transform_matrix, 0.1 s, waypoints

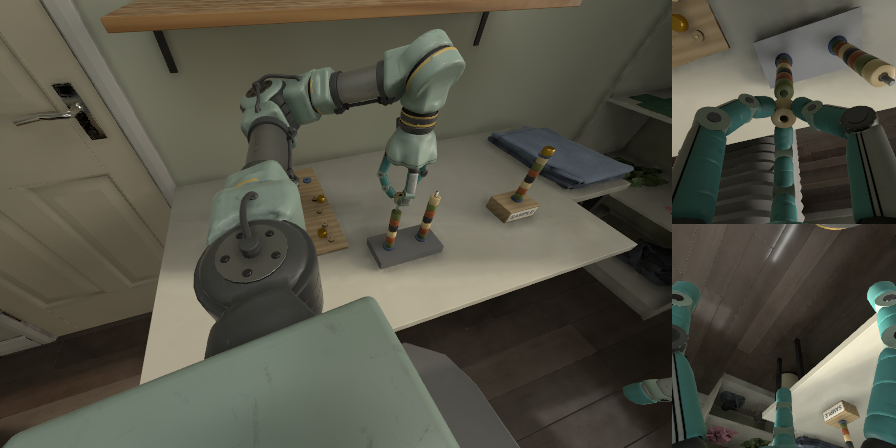R 450 -34 227, 0 0 -100, 0 100 0, 142, tips 0 -82 147, 71 41 147, -71 41 147. L 345 417 201, 0 0 -100, 99 15 0, 17, tips 0 16 146, 14 -8 146, -15 -9 146. Base. Head 67 46. Camera 56 77 551, 26 64 -72, 92 -38 0
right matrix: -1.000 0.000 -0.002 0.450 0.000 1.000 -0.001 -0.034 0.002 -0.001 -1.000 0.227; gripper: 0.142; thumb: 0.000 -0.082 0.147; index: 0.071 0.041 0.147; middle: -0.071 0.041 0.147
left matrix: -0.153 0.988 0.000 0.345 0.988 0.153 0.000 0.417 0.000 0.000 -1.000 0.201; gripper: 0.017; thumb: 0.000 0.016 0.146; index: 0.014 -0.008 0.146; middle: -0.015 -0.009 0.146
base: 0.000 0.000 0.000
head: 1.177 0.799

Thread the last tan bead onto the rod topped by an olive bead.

right matrix: -1.000 -0.001 -0.001 0.451 -0.001 1.000 0.000 -0.034 0.001 0.000 -1.000 0.227
left matrix: -0.154 0.988 0.005 0.345 0.988 0.154 -0.002 0.416 -0.003 0.005 -1.000 0.184; gripper: 0.003; thumb: 0.000 0.007 0.142; index: 0.001 -0.001 0.138; middle: -0.001 -0.002 0.139
head: 1.159 0.799
